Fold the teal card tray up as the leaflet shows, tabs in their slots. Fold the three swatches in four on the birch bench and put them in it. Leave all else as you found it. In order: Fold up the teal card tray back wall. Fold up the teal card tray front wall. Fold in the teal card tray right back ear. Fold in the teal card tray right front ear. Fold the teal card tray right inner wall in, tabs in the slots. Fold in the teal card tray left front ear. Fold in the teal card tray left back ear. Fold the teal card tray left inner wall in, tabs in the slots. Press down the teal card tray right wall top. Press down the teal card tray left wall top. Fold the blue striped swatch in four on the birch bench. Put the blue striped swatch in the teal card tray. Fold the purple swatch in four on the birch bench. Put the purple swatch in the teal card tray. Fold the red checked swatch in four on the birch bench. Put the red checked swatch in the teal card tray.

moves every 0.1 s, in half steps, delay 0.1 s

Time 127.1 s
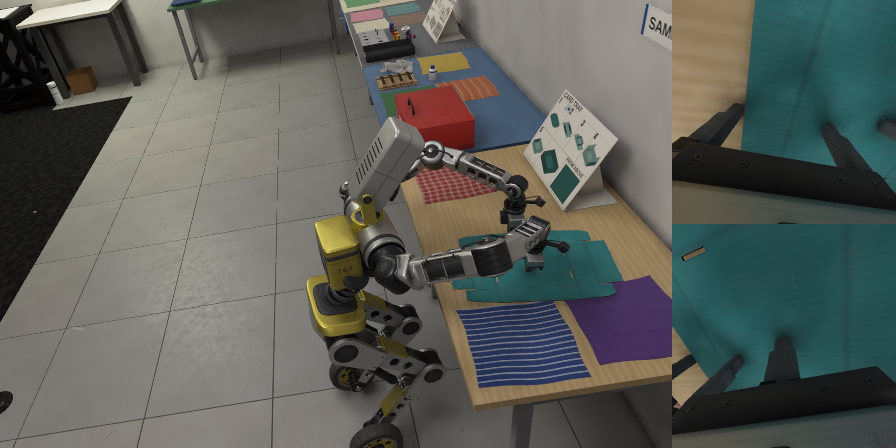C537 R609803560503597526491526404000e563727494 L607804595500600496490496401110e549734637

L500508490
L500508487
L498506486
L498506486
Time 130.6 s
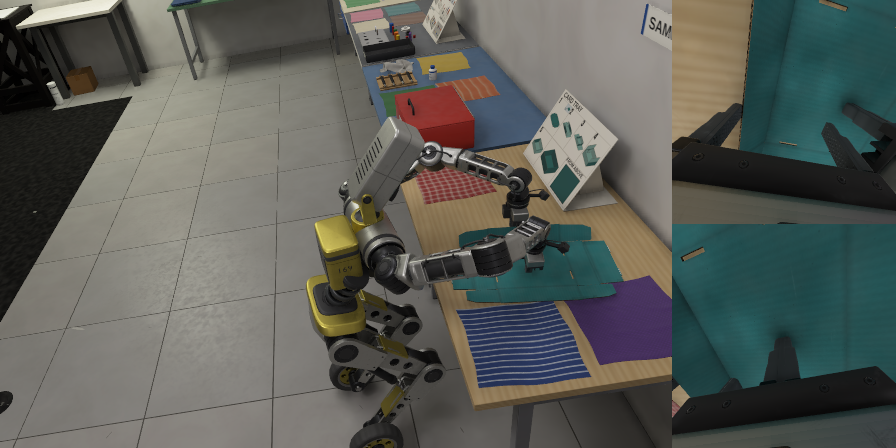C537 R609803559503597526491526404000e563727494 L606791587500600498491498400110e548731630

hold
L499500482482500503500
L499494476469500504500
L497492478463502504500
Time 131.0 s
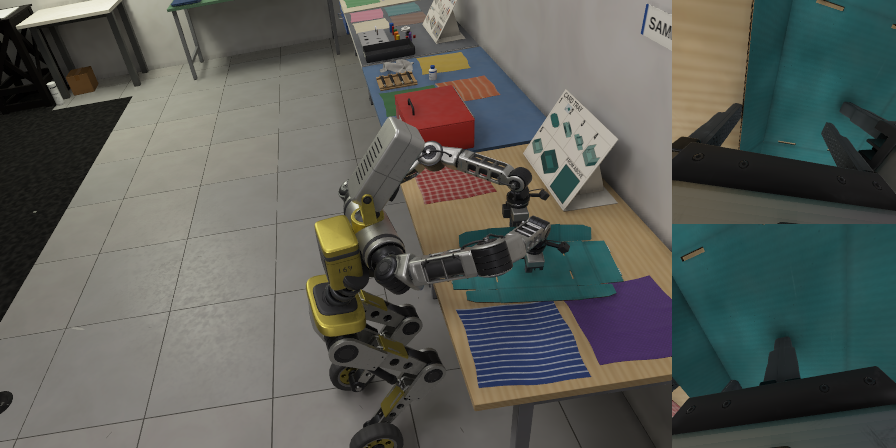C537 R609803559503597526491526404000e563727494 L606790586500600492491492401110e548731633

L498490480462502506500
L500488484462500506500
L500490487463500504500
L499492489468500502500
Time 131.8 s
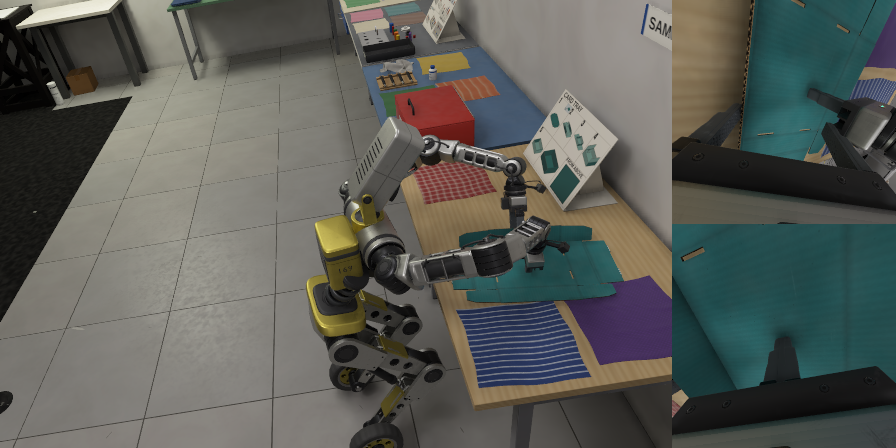C537 R609803559503597526491526404000e563726494 L606786583496589455492455411110e548735647

hold
L499504494494502501487
L500506497492502501474
L501506498492500501500
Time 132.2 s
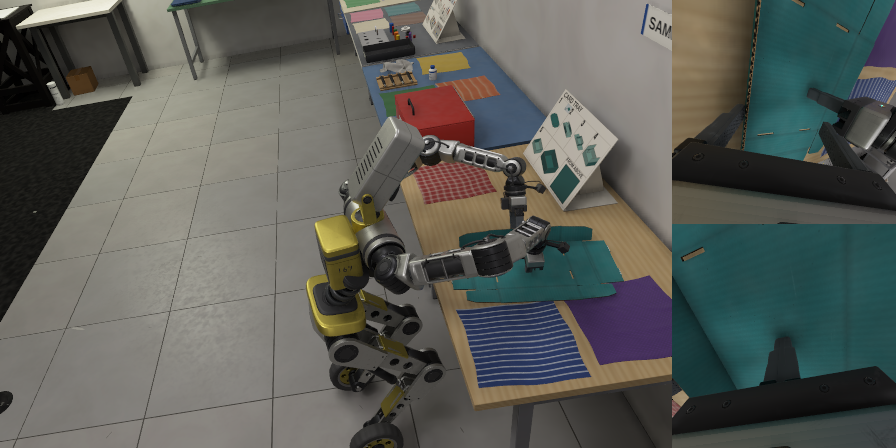C537 R609803559503597526491526404000e563726494 L606787583496588453492453412084e548736649

L501506498493500502486
L500510497
L501510496497500500489
L499512494
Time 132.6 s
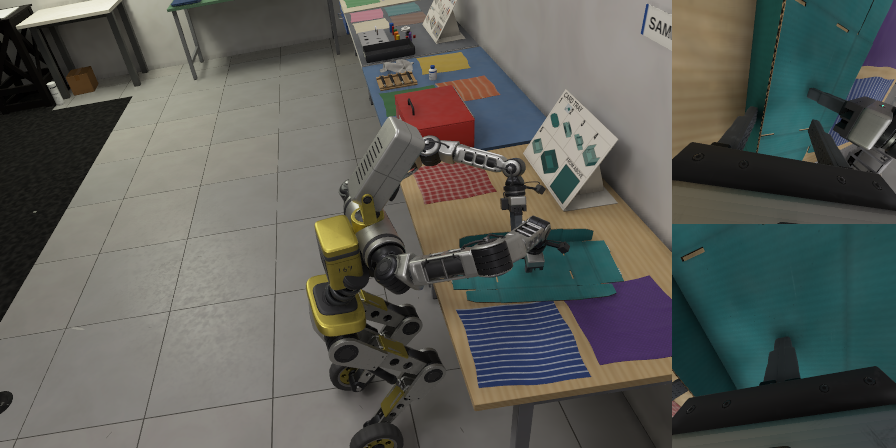C537 R609803559503597526491526404000e563726494 L606788584496587451492451413060e548737650

L499510494497502500491
L499514494
L501514493499500502495
L502514491
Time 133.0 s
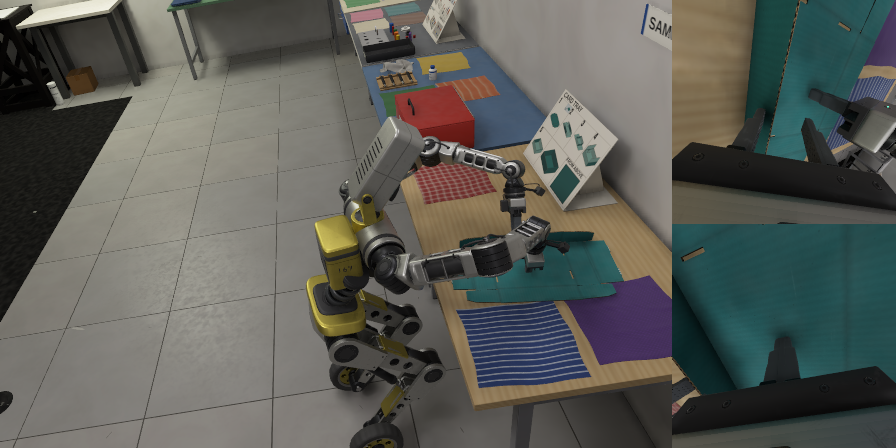C537 R609803559503597526491526404000e563726494 L606790584495587451492450414046e548738650

L500510490
L499508492
L499506492500500500500
L501504498508500499500
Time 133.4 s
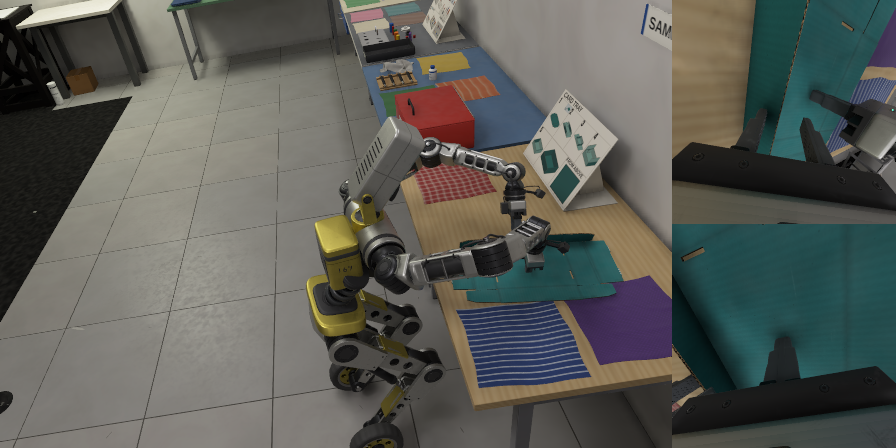C537 R609803559503597526491526404000e563726494 L606791583496587451492451413046e549738650

L501502506517502498500
L501502511525500497500
L503504512530500498500
L503506515531500499500
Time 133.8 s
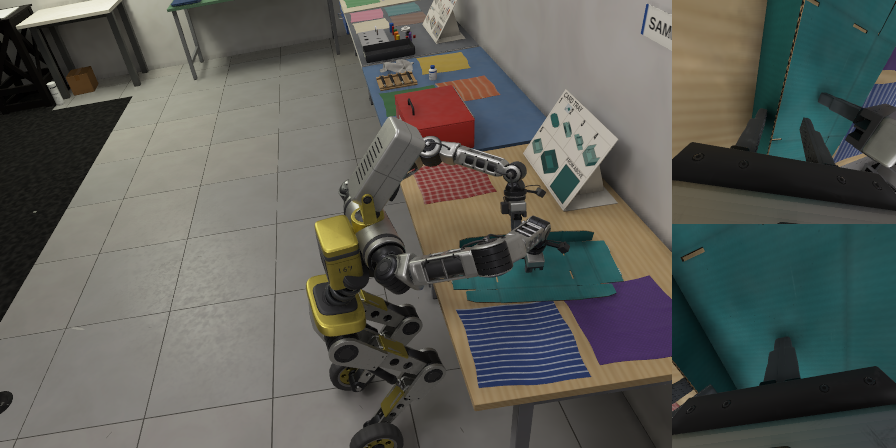C537 R609803559503597526491526404000e563726494 L606791585497594467491467406046e548734644

L503508518531500496500
L502512520529500495500
L502516520528500497500
L504526521526500500500
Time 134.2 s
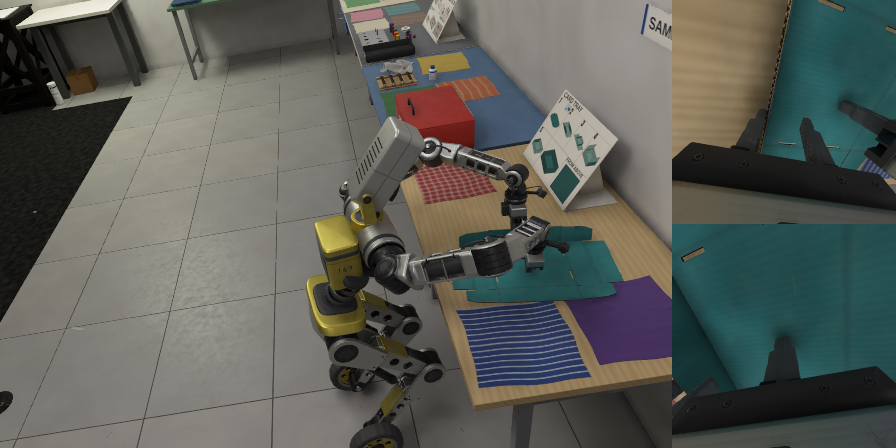C537 R609803559503597526491526404000e563726494 L606793590500599489491489401046e548731637

L504530524521500499500
L503520515513500500500
L502508504
hold
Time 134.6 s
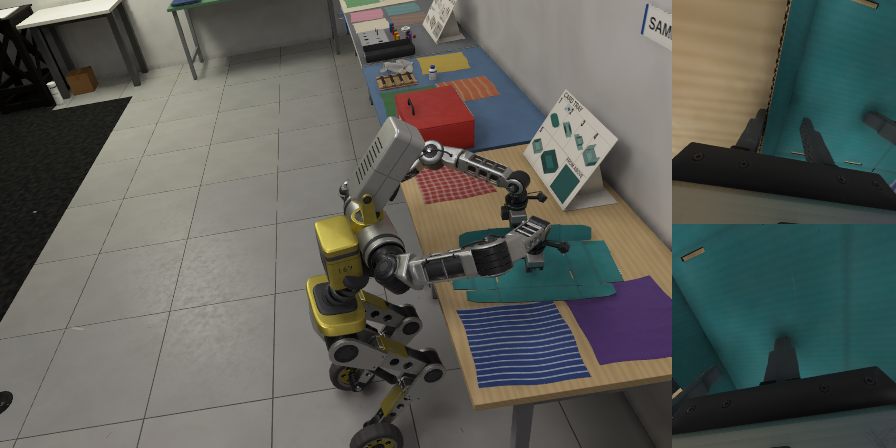C537 R609803559503597526491526404000e563726494 L607797593500600500491500400046e549732634

hold
L500486490487500500500
L499470482473500502500
L499470482469500504500
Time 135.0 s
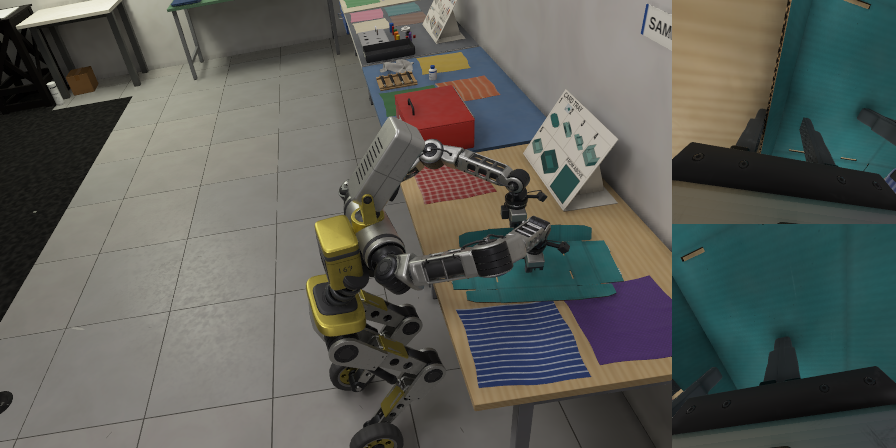C537 R609803559503597526491526404000e563726494 L606794591500600490491490401046e548731638

L501480480468500505500e496502530
L500488477469500504500
L500490477472500503500
L500496474475500503500
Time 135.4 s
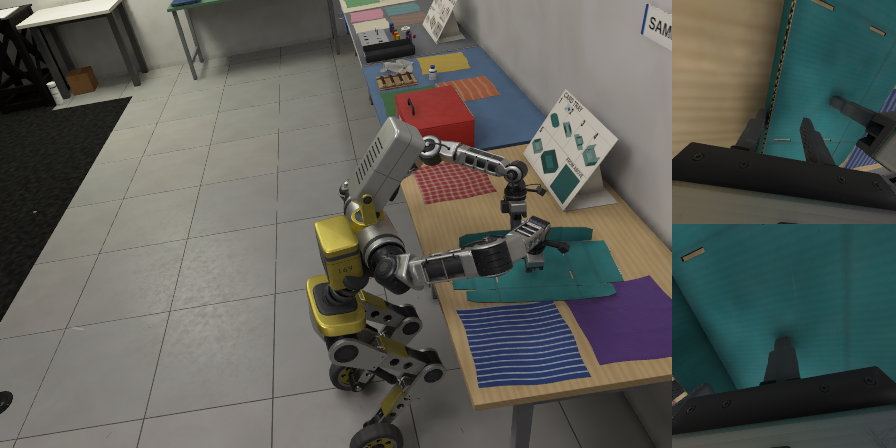C537 R609803559503597526491526404000e563726494 L606790587497595468491468406046e548733644

L498502473480500502500
L498508473486500502500
L498512473489500501500
L499518476
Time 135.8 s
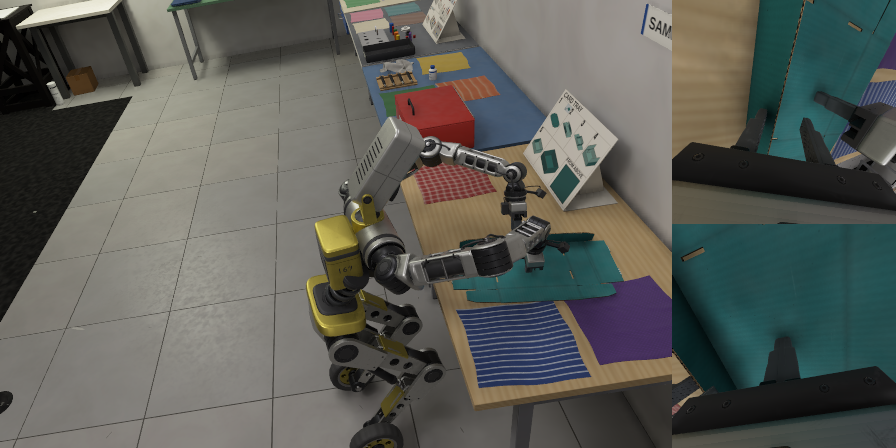C537 R609803559503597526491526404000e563726494 L606791582496590457492457410046e549736646

L499522479
L499524482
L498524486
L500522490
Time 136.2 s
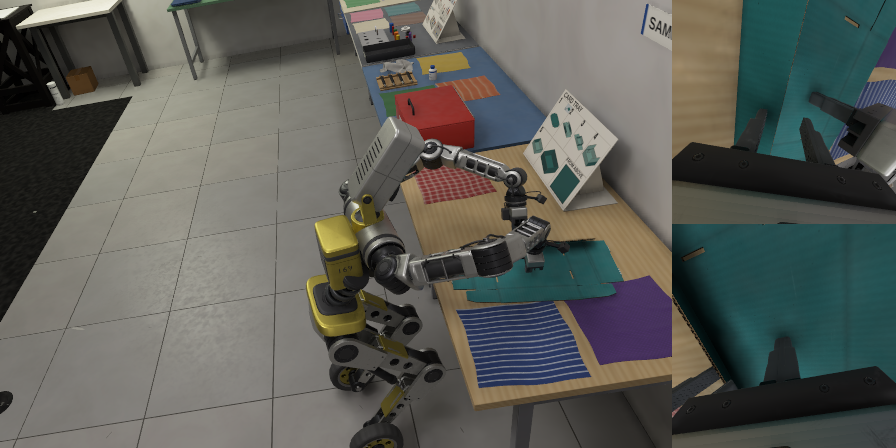C537 R609803559503597526491526404000e563726494 L605793578497590457492456410046e549737644

L500524490
L500524490
hold
L501514496
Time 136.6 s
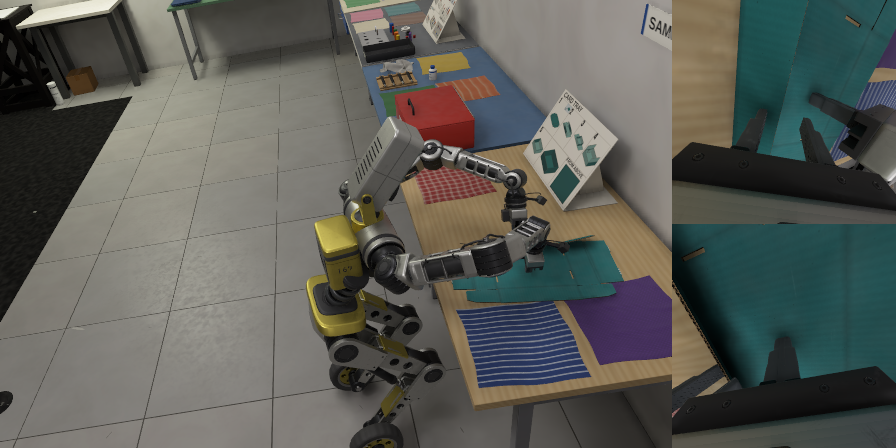C537 R609803559503597526491526404000e563727494 L605794578497590457492457410046e550737644

L502506501
L503496510502502501500
L503490515507500501500
L504490521513500500500
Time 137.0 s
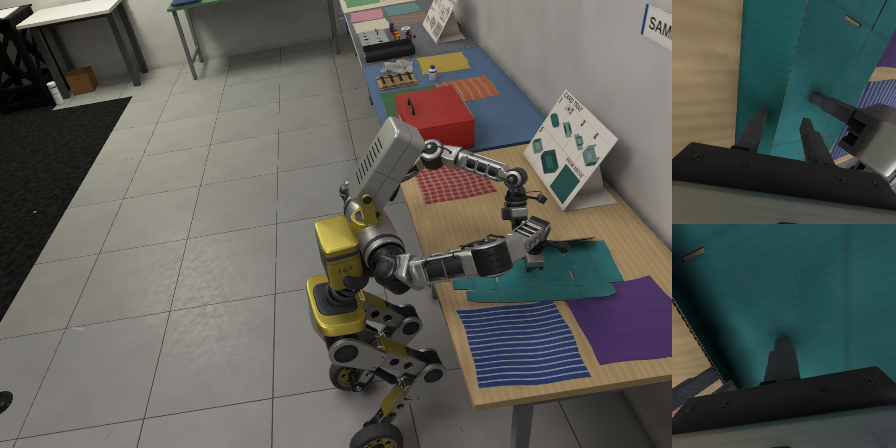C537 R609803559503597526491526404000e563727494 L605792580496591459492459409046e549736644

L504492524517500498500
L504498527522500497500
L504502527528500497500
L504508527530500498500
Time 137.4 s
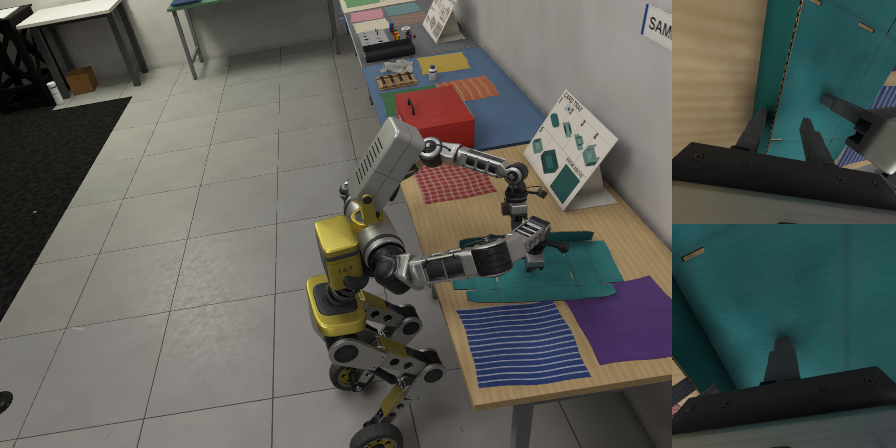C537 R609803560503597526491526404000e563726494 L606791585498597474491474404046e548732640

L505516529531500496500
L505528532528500497500
L505534532524500499500
L503526522517500498500
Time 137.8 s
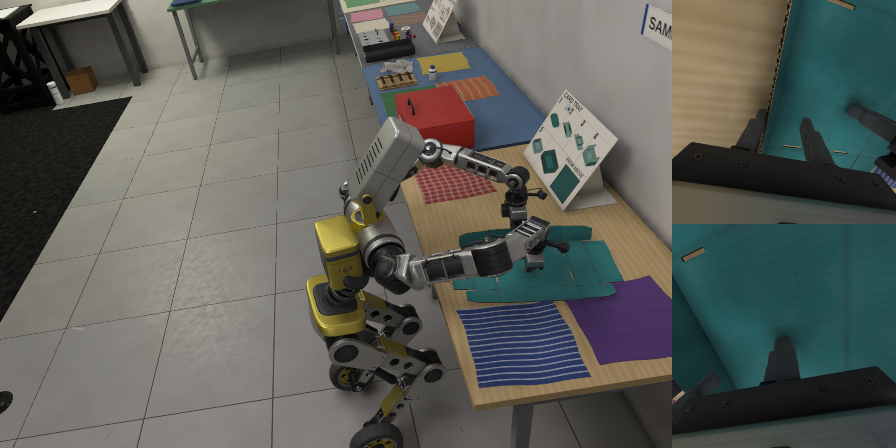C537 R609803560503597526491526404000e563726494 L606796592499600495491495401046e548732635

L503512510511500499500
L503504502506500499500
hold
hold
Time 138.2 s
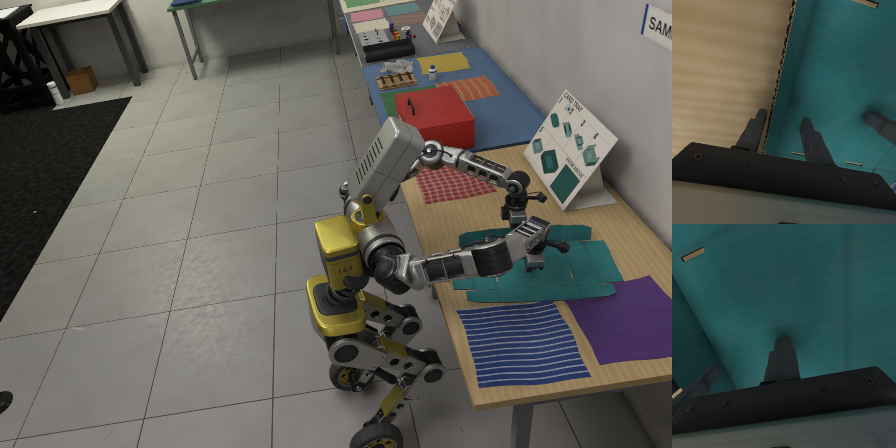C537 R609803560503597526491526404000e563726494 L607797593500600500491500400046e548732634

hold
R499514502 L500504503489500501493
R499508502 L502506504478500503481
R499502502 L502506507472500503500
R499494502 L502506504472500503486
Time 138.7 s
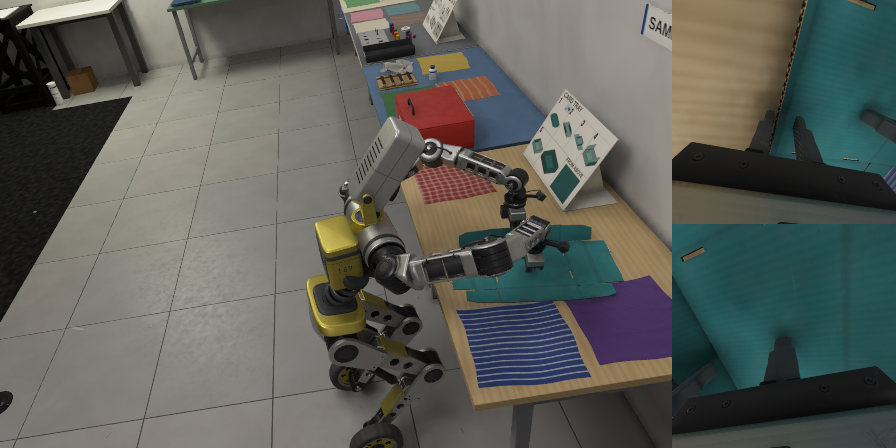C537 R609803560502597526491526404000e563726494 L607798594499599486491486401027e548733641

R499480502 L502502504475500503500
R500464500 L500504503478500503487
R500456500
R500458500 L499504502496500502500
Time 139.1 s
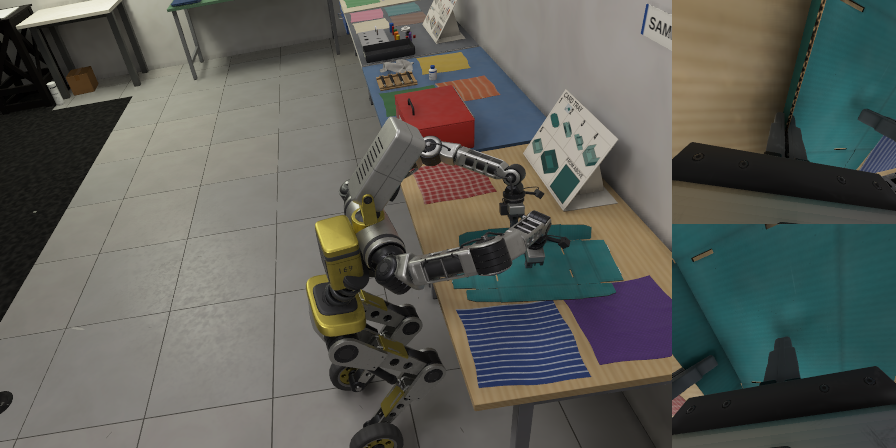C537 R609796560502597526491526404000e561724493 L607798595497596471491471405002e548736649

R500476500
R500492500
hold
hold
R496496502498498499510 L500498500497500500500
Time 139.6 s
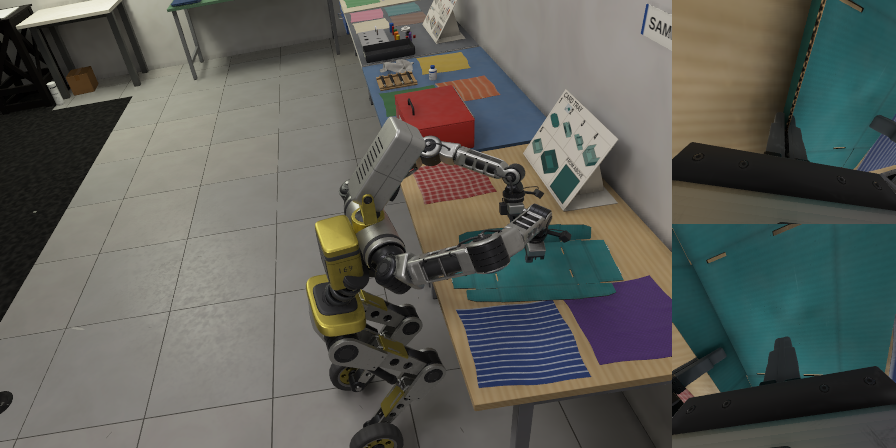C537 R609793560502597526491526404000e561722493 L607798595497596470491470405002e548736649

R492488504497494498518 L500494500492500501500
R487478507496492499500 L500488503483500502500
R484474510496490499512 L498486509482500501500
R484476510494488498500 L487486520487498500500
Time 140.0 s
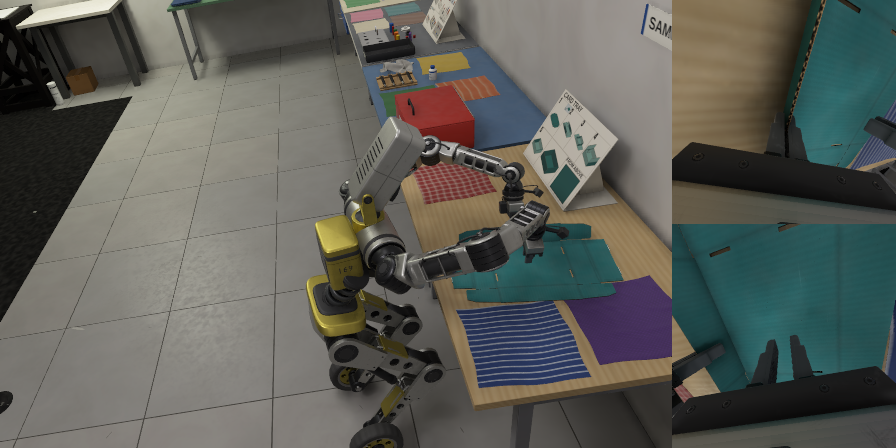C537 R606790561502597524495524403030e559720494 L607796595497593462491462408002e547737654

R484476510494488498512e498492509 L476490530494496501500
R484478510493488499500e501496506 L467492535497496500500e473478547
R485484509493488499512e502498507 L463496537499494502500
R488488508494488498500e501496508 L460498534499488502500
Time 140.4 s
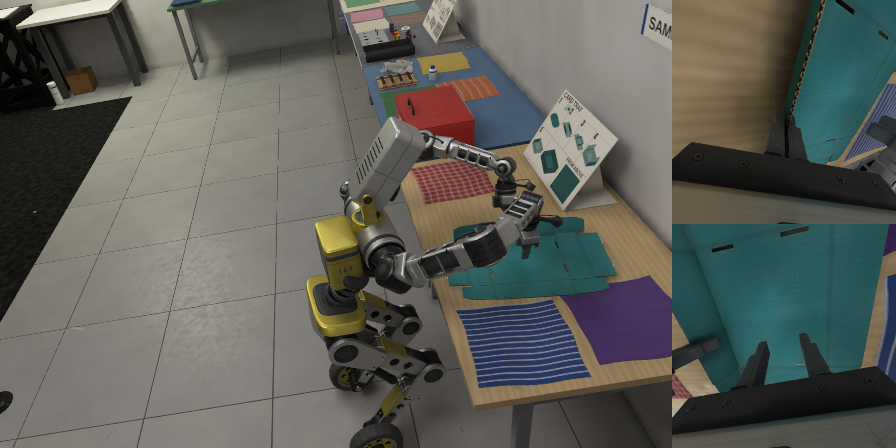C537 R603785563502598519505519402054e559718496 L601794602498591458494458409002e541733665

R488494508494488498509e501494511 L461500530499484502500
R490496510494488498500e504496511 L460498524500484500500
R493500509494488501509e507500511 L459500523502482501500
R493502509496488502500e508506509 L457500522500482500500
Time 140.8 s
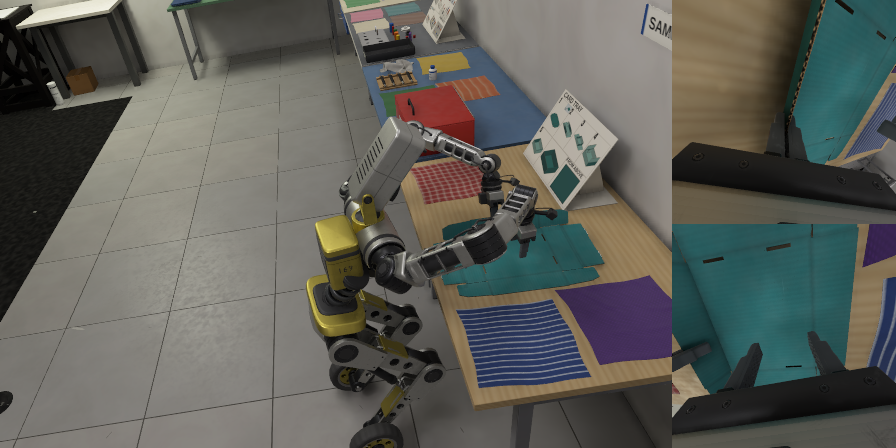C537 R601783565501599515514514402072e560718498 L592794608503591458505458410002e533729674

R493500509496488499508e509512505 L457500522500484500500
R493500509496486499500e513516503 L456500524502482501500
R492502507494486501509e515518504 L454502525502482501500
R494504508494488501500e515520504 L453502527503482502500
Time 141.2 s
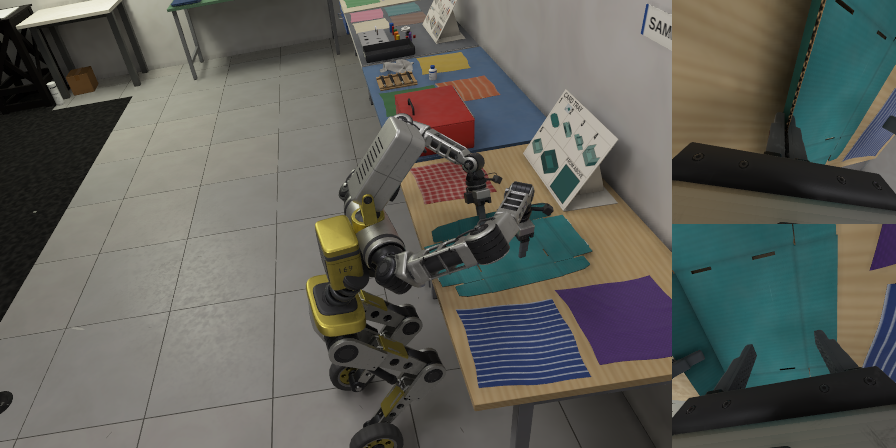C537 R599783567500599511524511404089e563721499 L583794613509591459518458411002e524724681

R493504509497488500508e515522504 L453504527503480502500
R494504508497486500500e515524504 L457504522503480502500e460492524
R495506506494486501509e516526505 L461506517503482502500e470502525
R497508508494488501500e519530508 L469512514509486505500e484502513
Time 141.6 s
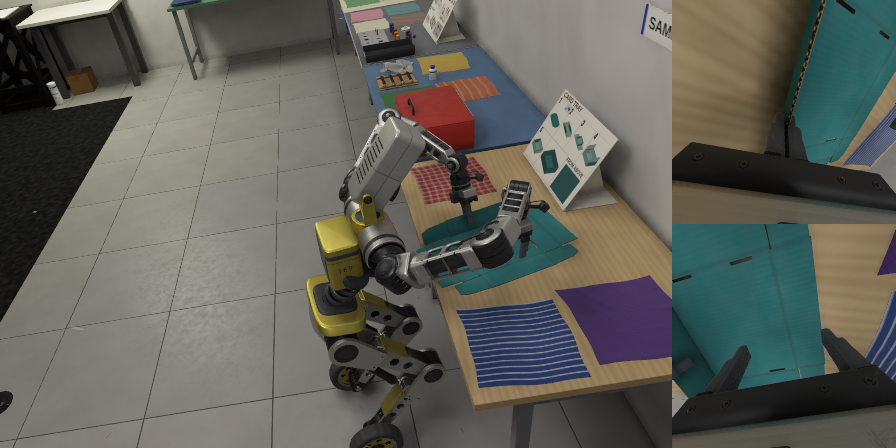C537 R598784569499600508534508406106e566726500 L573795618514592462532460414002e515722687

R497508508496488499504e519534505 L478516508513488506500e500500500
R498506506497490500500e515532504 L488514503513492506500e512496489
R499504504497494500500e512524504 L496510499512498504500
L500506500508500503500
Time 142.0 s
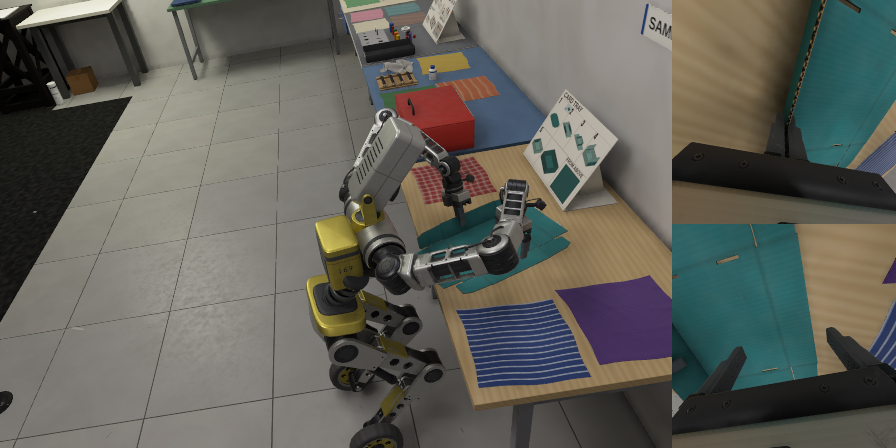C537 R597785570498600504541505409110e569732502 L569798619513595472540469414002e516721685

hold
L500502500
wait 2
R500500497
R502496491500498497500
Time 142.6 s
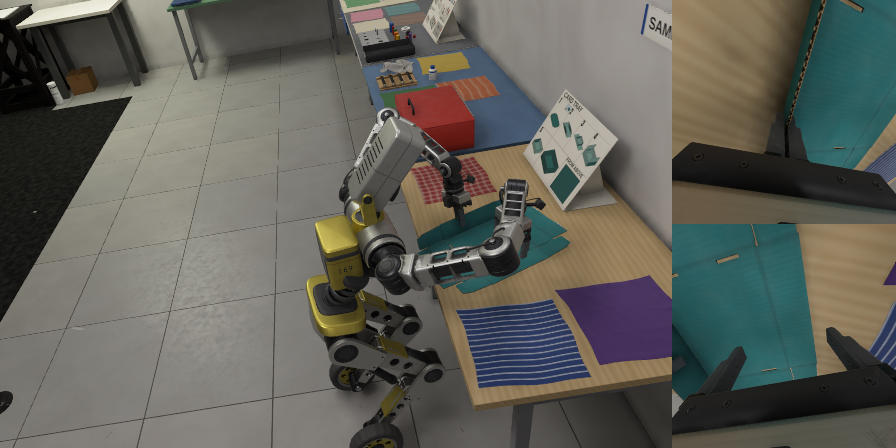C537 R597786570498600504542504409110e569733502 L569798619512596473540471413002e517721684

R501492483499498494500e490486487
R498488473496498492500e482474481
R499484463495498491500e476470476
R496484456495498491500e470466471
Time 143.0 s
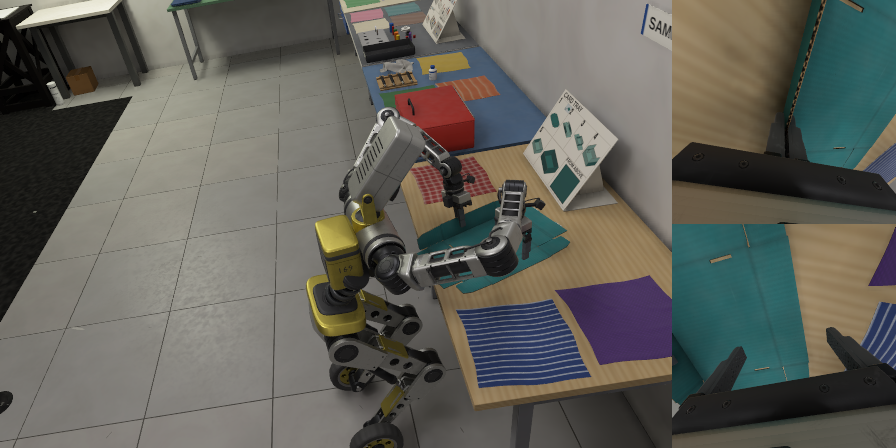C537 R597783564504600501543500410110e566728497 L569798619512596473540471413002e517721684

R494482449493498489500e462464464
R489480443494498488500e454462461
R485482439496498489500e448464456
R479484437496500492500e442468454
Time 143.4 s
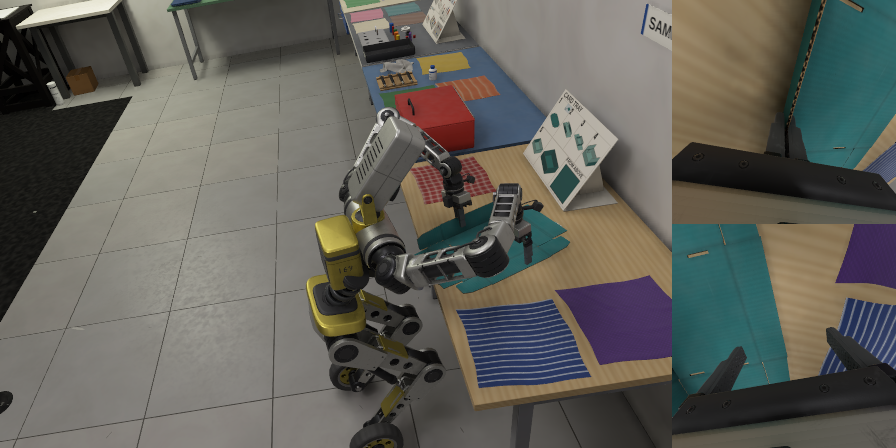C537 R595779552513599498544493411110e556720488 L569798619512596473540471413002e517721684

R471488436498500493500e439474451
R466492440501498493500e435480450
R462496444502498494500e435488450
R458502454504498498500e436496455
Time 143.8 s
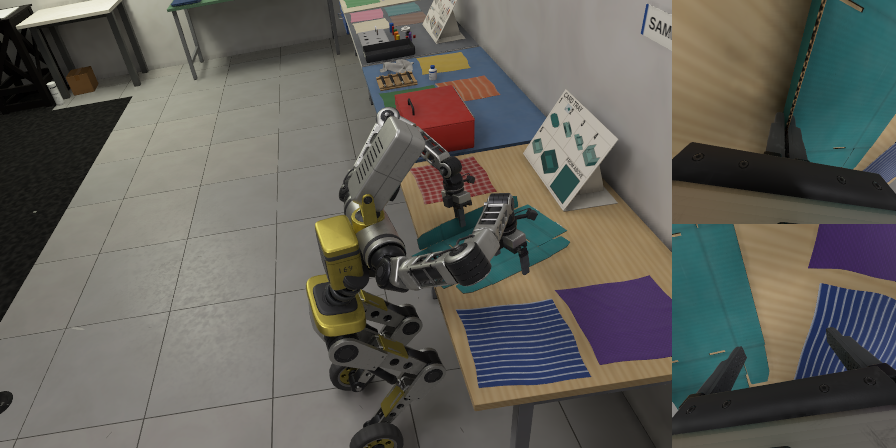C537 R587777539518598499544490411110e542716477 L569798619512596473540471413002e517721684

R455508464506496499500e440502457
R454510471508494499500e443508460
R452512480510492500500e449514462
R453514488510492500500e455518467
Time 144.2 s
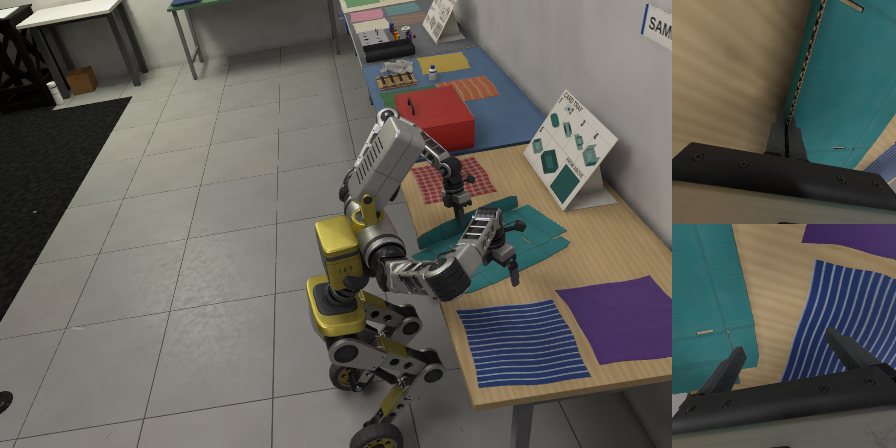C537 R577779532519598506548496413110e529718468 L569798619512596473540471413002e517721684

R458516495510492500500e463520473
R463514501510494500500e469520478
R466512504509494502500e477518481
R473510504506494502500e483514486
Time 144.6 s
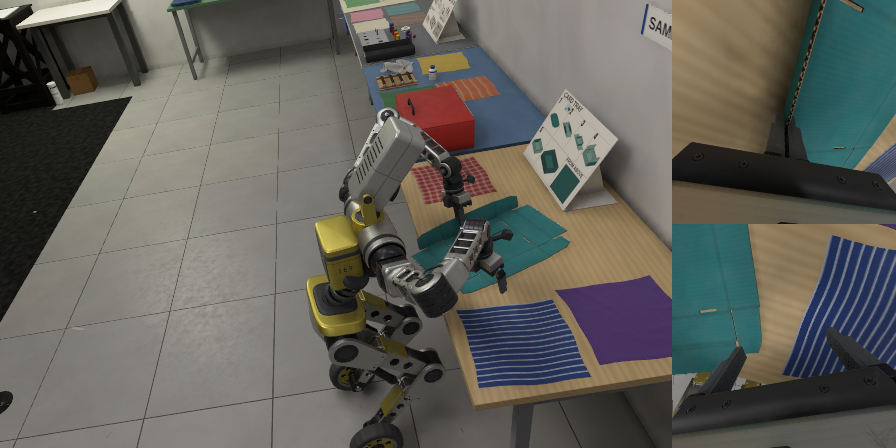C537 R569782532518597514553503415110e522722462 L569798619512596473540471413002e517721684

R481508505504494501500e487510490
R488506503504496501500e492508494
Re497504498
hold
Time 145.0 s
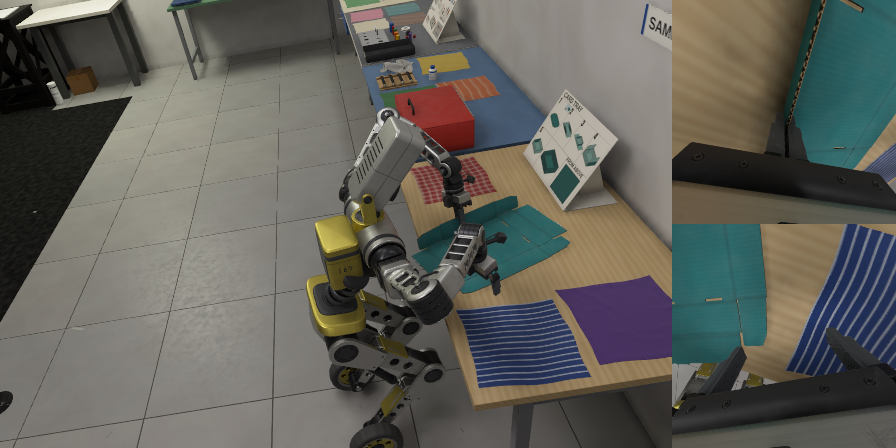C537 R566784532517597518556506417110e520724460 L569798619512596473540471413002e517721684

hold
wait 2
R503498500500502500500
R505496497503506500500
R508496493507508501500
